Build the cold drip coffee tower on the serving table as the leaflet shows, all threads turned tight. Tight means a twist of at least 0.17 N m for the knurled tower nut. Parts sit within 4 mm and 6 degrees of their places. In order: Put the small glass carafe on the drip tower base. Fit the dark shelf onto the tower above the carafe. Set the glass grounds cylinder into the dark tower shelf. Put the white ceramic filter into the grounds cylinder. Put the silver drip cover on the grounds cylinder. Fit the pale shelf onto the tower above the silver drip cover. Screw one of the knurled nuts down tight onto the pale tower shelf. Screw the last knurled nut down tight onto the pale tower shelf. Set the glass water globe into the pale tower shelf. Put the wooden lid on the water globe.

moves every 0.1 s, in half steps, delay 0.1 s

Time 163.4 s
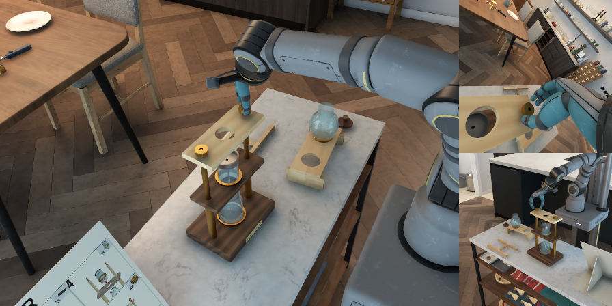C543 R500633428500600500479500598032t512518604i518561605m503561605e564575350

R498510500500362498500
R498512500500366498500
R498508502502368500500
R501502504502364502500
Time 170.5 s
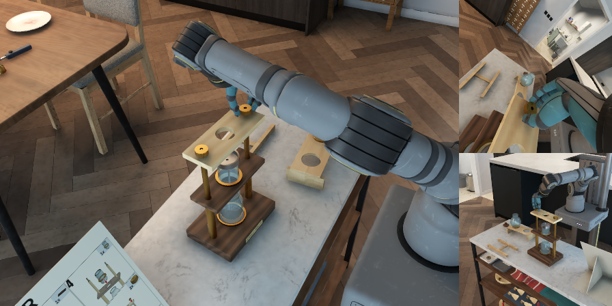C543 R500635428500600500566500575025t512519604i518557606m503556605e544588351

R500494500500352500500i500505500m500506500
R498496500502350500500i500501500m500502500
R498500498502350500500m500499500
R498504498502352500500
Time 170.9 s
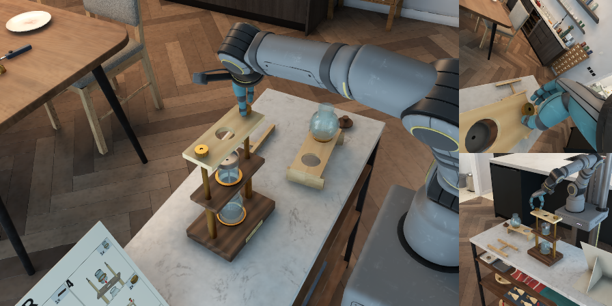C543 R500633428500600500493500600034t513517604i518562606m503563605e568573353

R498508498500358498500
R498512500500366498500
R498508502500372498500
R501504504502372500500
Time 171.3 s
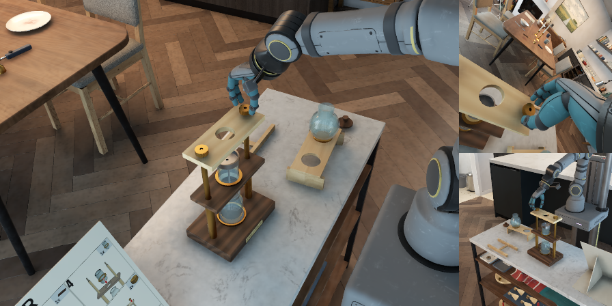C543 R500634427500600499432501573033t513517604i518562606m503562605e581568365

R501500504502370502500
R500498502502362502500
R498496502500356502500
R498498502500350502500
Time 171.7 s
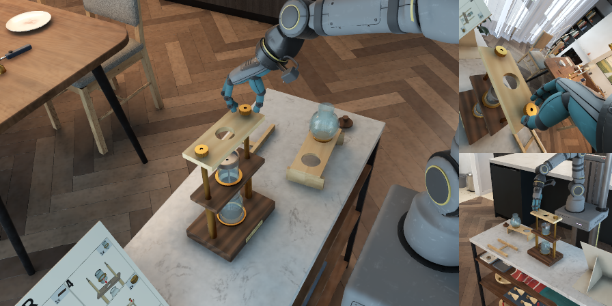C543 R500634427501600500400501504033t513517604i518562606m504562605e581568380

R500500502498350502500
R501502504498350502500e459562638
R503504503498350500500
R503508503500352500500
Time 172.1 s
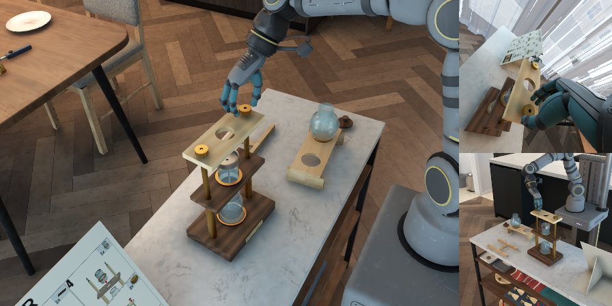C543 R500634427500600500428500430033t513517604i518562606m504562605e575576401

R503510503500368500500
R503508503500410500500
hold
hold
